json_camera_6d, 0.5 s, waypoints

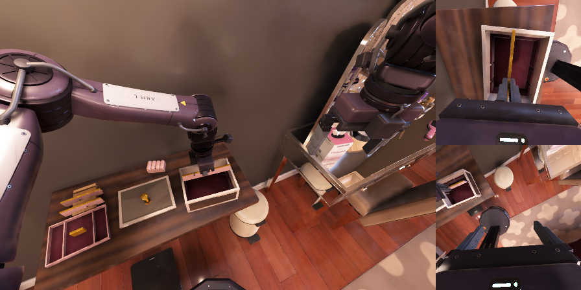R 259 6 372, 1 64 77, 100 -1 0, 110. L -49 97 652, -1 66 75, 28 72 -64, 4. Base. Head 0 47. Camera 1534, 1 -66 -75
{"right": {"position": [0.259, 0.006, 0.372], "rotation": [-0.010, -0.768, 0.640, 1.000, -0.012, 0.002], "gripper": 0.110}, "left": {"position": [-0.049, 0.097, 0.652], "rotation": [0.959, -0.207, 0.193, 0.282, 0.718, -0.636], "gripper": 0.004}, "base": [0.000, 0.000, 0.000], "head": [-0.001, 0.828]}

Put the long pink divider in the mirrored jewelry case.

{"right": {"position": [0.258, 0.006, 0.372], "rotation": [-0.011, -0.767, 0.642, 1.000, -0.011, 0.004], "gripper": 0.110}, "left": {"position": [-0.049, 0.105, 0.662], "rotation": [0.959, -0.207, 0.193, 0.282, 0.719, -0.635], "gripper": 0.000}, "base": [0.000, 0.000, 0.000], "head": [-0.001, 0.828]}
